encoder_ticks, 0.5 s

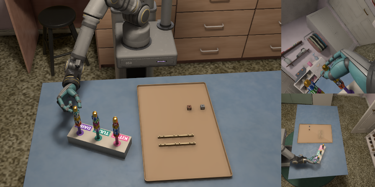R joints 40 39 2 100 -45 -56 115, 602 -246 1014, 83 56 -3, 56 -83 0, 11, tips 12 23 104, 13 57 105, 5 37 62. Torso joints 514. Base. Camera 1371 -81 1852, -70 5 -71, 8 100 0
2505,2497,2067,3185,1539,1407,3360,11,12,23,104,13,57,105,5,37,62,514,0,0,2048

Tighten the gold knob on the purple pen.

2541,2579,2051,3034,1306,1328,3530,11,13,23,104,13,56,105,5,37,62,514,0,0,2048
